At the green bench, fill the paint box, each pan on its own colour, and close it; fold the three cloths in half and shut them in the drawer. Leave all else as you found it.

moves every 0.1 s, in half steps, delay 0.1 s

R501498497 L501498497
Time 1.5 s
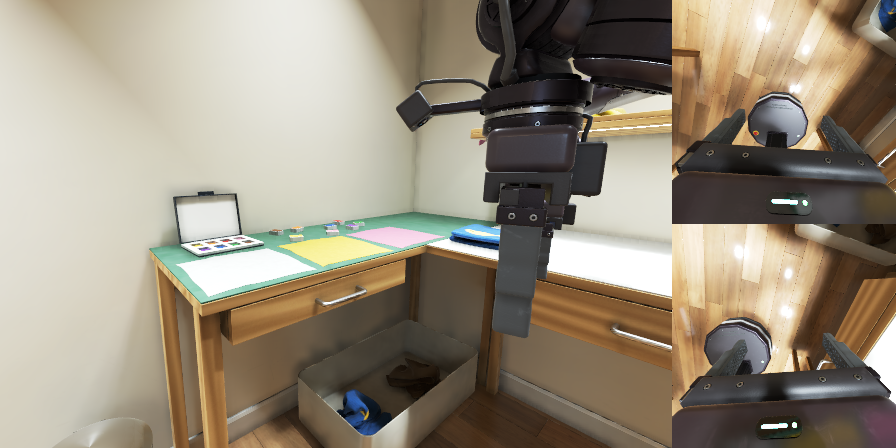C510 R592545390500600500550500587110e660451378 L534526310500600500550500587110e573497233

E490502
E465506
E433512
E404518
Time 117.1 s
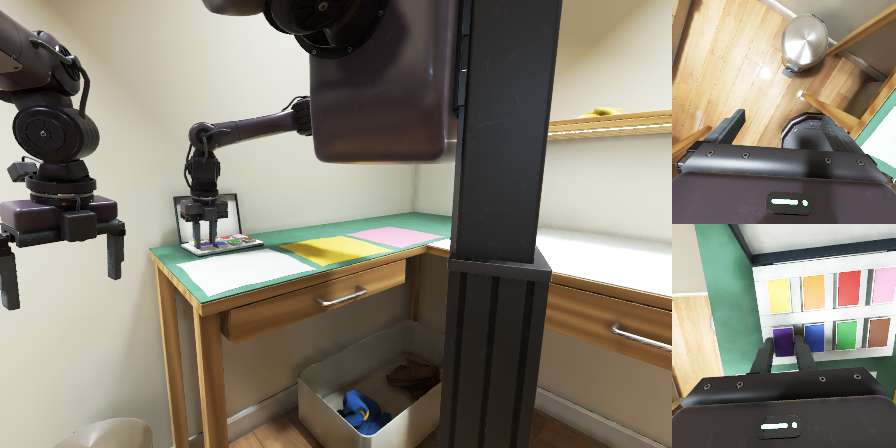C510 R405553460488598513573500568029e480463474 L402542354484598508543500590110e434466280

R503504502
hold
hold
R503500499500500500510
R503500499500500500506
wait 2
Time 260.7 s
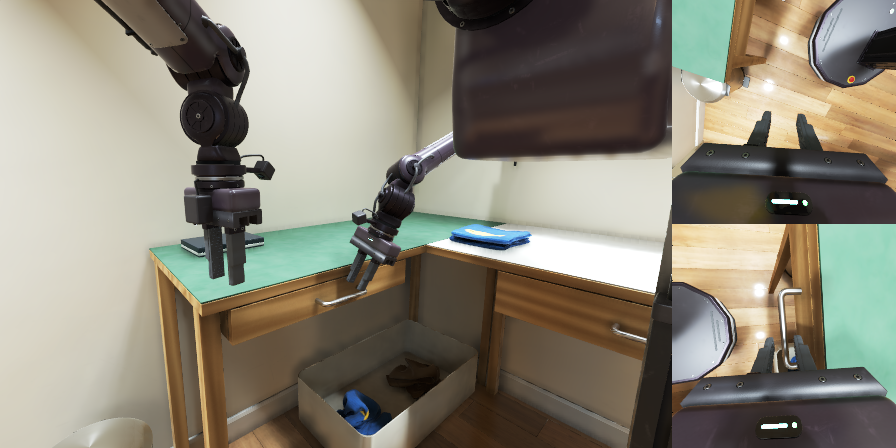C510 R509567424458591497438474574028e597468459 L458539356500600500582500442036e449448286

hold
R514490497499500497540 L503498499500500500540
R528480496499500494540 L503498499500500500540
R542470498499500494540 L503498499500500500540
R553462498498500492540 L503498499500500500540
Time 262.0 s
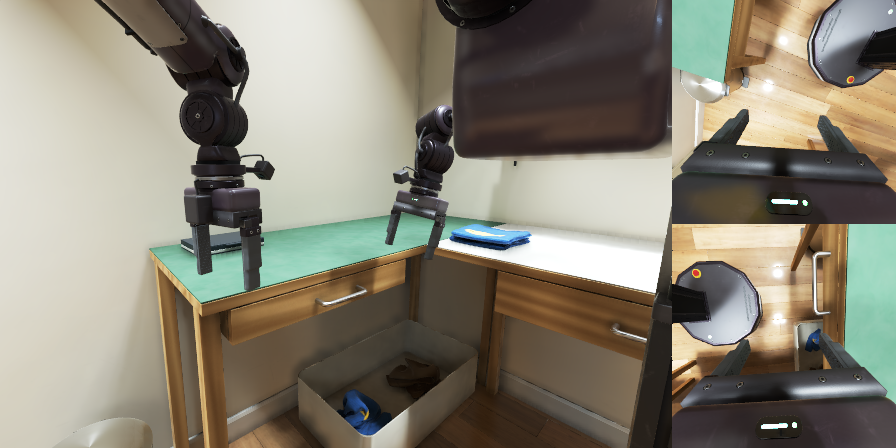C510 R539545422476597493435489575100e616453460 L458539356501600500582499442100e449448286

R515488498
hold
hold
R503498499
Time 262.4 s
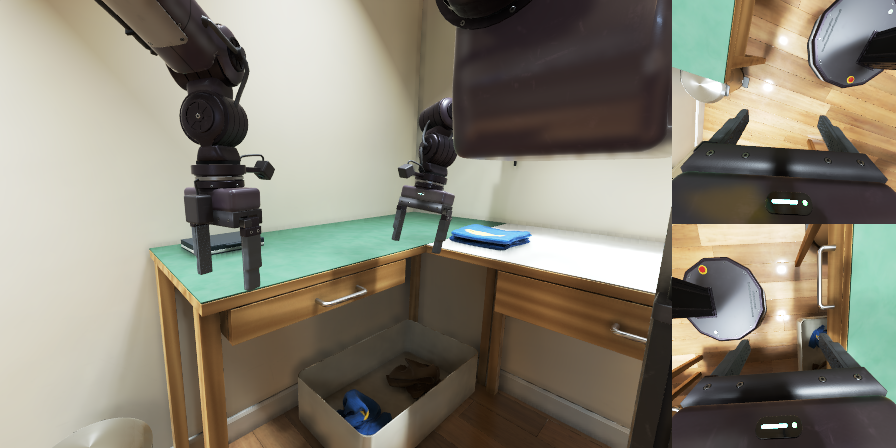C510 R542542421479597493435492575100e618452460 L458539356501600500582499442100e449448286

hold
hold
hold
hold
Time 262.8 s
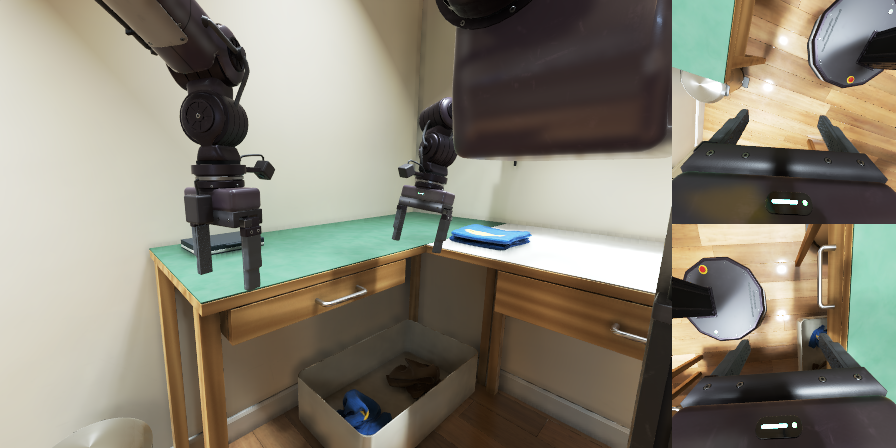C510 R542542421479598493435492575100e619452460 L458539356501600500582499442100e449448286

hold
hold
hold
hold
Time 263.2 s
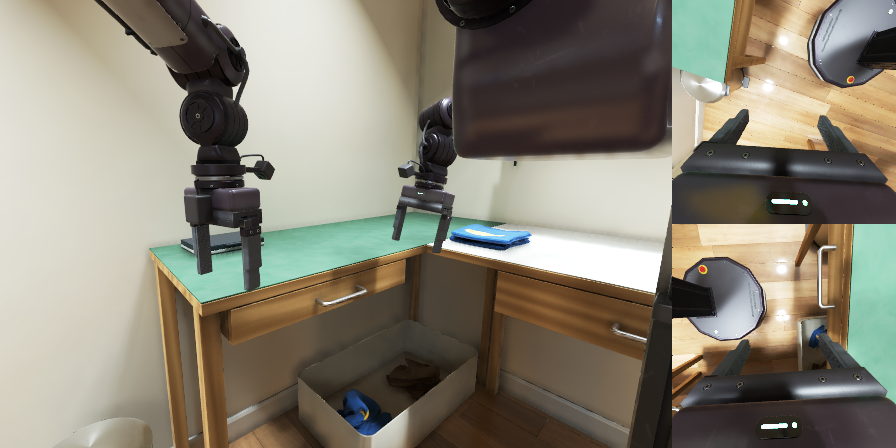C510 R542542421479598493435492575100e619452460 L458539356501600500582499442100e449448286

done
